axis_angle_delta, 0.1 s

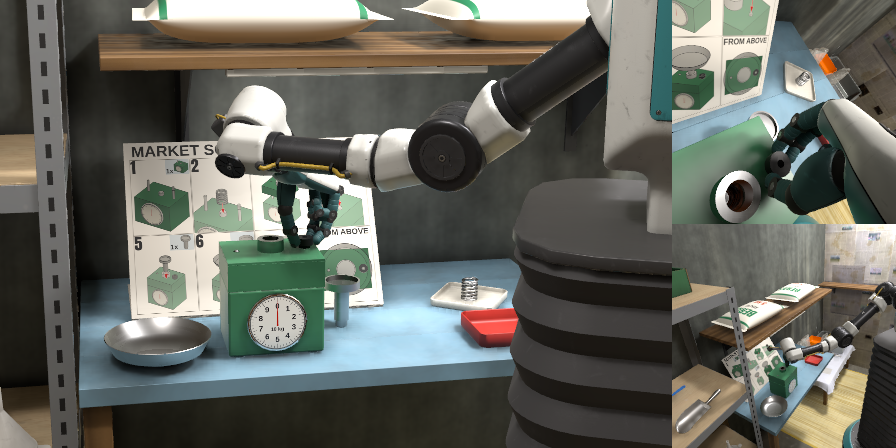R 520 -422 167, 0 0 -100, -53 -85 0, 19, tips 16 31 123, 24 66 125, 6 64 124, -10 41 63, -21 39 57. Base. Camera 62 1148 620, 24 -94 -26, -97 -25 1

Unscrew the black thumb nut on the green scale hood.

position: -0.1 -0.1 0.1; rotation: 0.00 0.00 1.00 20.5; gripper: 0.4; thumb: 0.0 1.4 -0.4; index: -0.1 -0.9 -0.2; middle: 0.0 -0.8 -0.2; ring: 0.0 0.0 -0.2; little: 0.0 0.1 -0.1
base: 0.0 0.0 0.0
